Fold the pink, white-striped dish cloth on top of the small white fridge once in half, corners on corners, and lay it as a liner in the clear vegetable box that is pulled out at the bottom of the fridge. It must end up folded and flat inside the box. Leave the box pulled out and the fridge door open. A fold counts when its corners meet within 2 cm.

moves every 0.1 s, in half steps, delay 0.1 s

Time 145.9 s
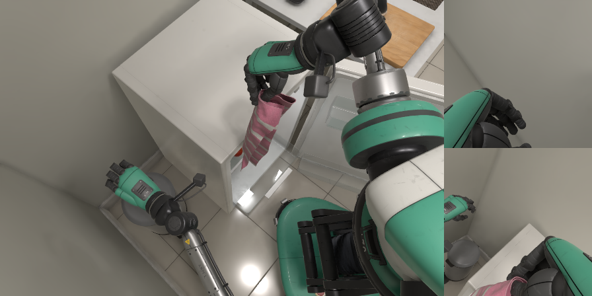C566 R514618326493599492410497544000t516543624i522554627m503548625r487547622l473549610e570614387 L431673308442570542556572459020t515471625i521436625m504436625r488435622l472432609e519658206

hold
hold
hold
hold
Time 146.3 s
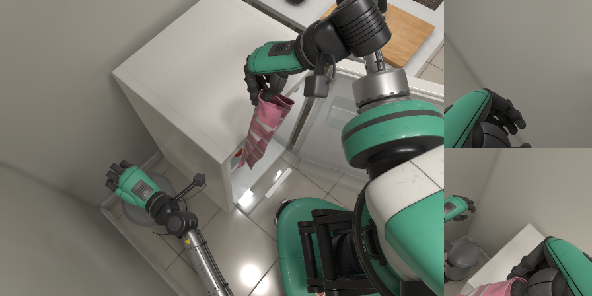C566 R514618326493599492410497544000t516543624i522554627m503548625r487547622l473549610e570614387 L431673308442570542556572459020t515471625i521436625m504436625r488435622l472432609e519658206

hold
hold
hold
hold
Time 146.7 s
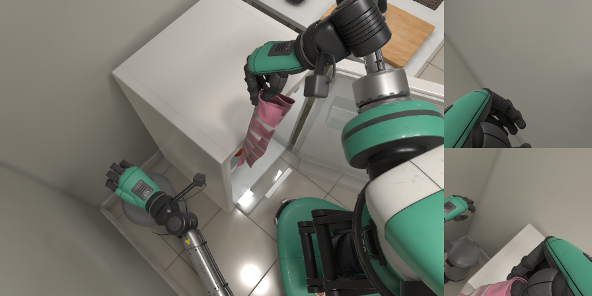C566 R514618326493599492410497544000t516543624i522554627m503548625r487547622l473549610e570614387 L431673308442570542556572459020t515471625i521436625m504436625r488435622l472432609e519658206

hold
hold
hold
hold
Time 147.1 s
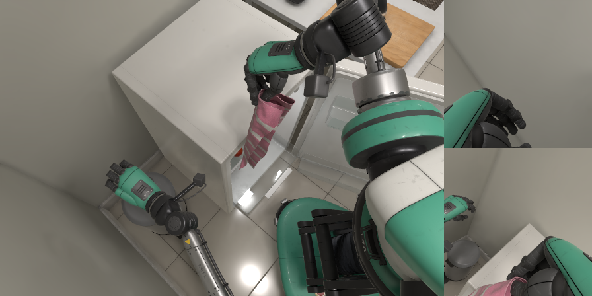C566 R514618326493599492410497544000t516543624i522554627m503548625r487547622l473549610e570614387 L431673308442570542556572459020t515471625i521436625m504436625r488435622l472432609e519658206

hold
hold
hold
hold
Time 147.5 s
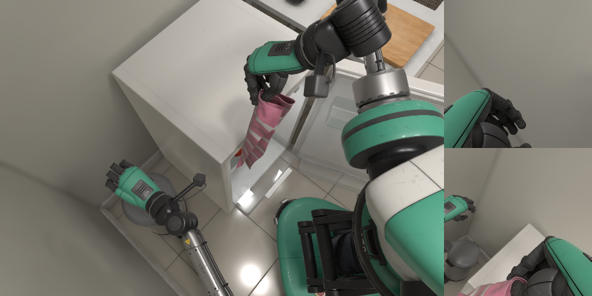C566 R514618326493599492410497544000t516543624i522554627m503548625r487547622l473549610e570614387 L431673308442570542556572459020t515471625i521436625m504436625r488435622l472432609e519658206

hold
hold
hold
hold
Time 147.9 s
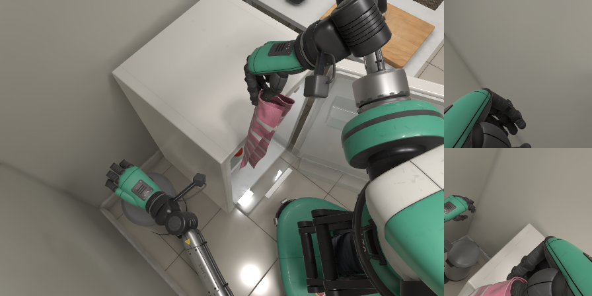C566 R514618326493599492410497544000t516543624i522554627m503548625r487547622l473549610e570614387 L431673308442570542556572459020t515471625i521436625m504436625r488435622l472432609e519658206

hold
hold
hold
hold
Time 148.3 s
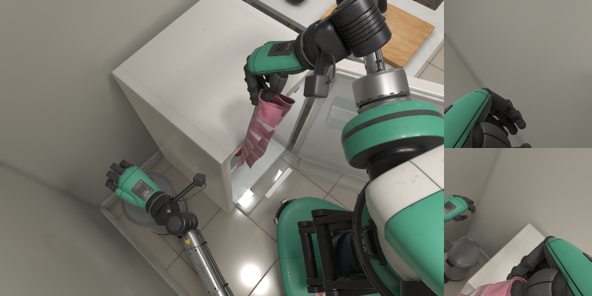C566 R514618326493599492410497544000t516543624i522554627m503548625r487547622l473549610e570614387 L431673308442570542556572459020t515471625i521436625m504436625r488435622l472432609e519658206

hold
hold
hold
hold
